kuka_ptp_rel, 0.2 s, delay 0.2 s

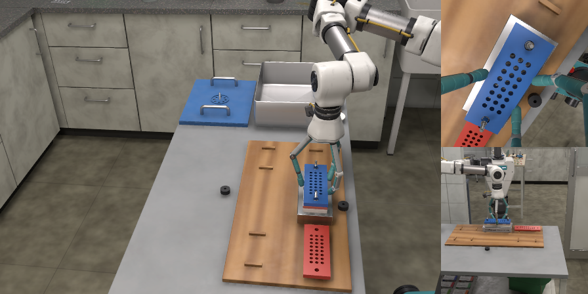R joints 109 33 -97 131 99 -83 -75, 439 -26 75, 0 0 -100, -99 15 0, 63, tips 0 -48 199, 27 18 198, -26 18 198. Torso joints 283. Camera 659 1005 889, 2 -83 -56, -100 0 -4

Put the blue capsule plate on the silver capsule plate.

PTP_REL {A1 1.51, A2 -0.12, A3 1.58, A4 -0.56, A5 2.56, A6 -1.10, A7 -0.37}
GRIP(71.3)
SET_thumb({thumb_x 0.0, thumb_y -4.5, thumb_z 0.1})
SET_index({index_x 5.2, index_y 2.9, index_z 0.1})
SET_middle({middle_x -5.2, middle_y 2.9, middle_z 0.1})
